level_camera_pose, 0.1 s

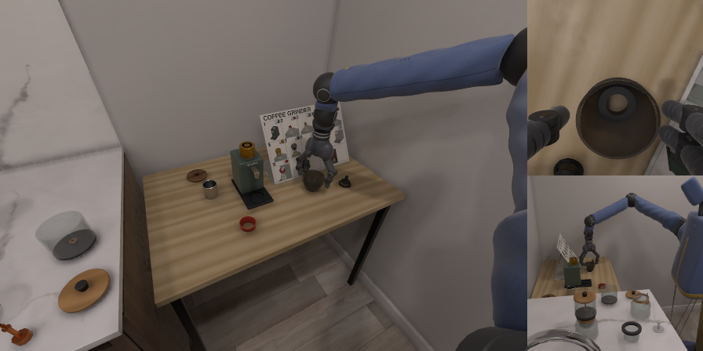R 205 562 732, 0 100 0, -67 0 74, 100, tips 0 -62 177, 15 60 178, -15 61 178. Base. Head -17 37. Camera 634, 0 61 80, 100 0 0
R551641433500600500433500574100t500500500i500500500m500500500 B500500500 E500500

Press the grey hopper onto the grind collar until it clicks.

R551641433500600500433500574089t500506500i500496500m500495500 E501500
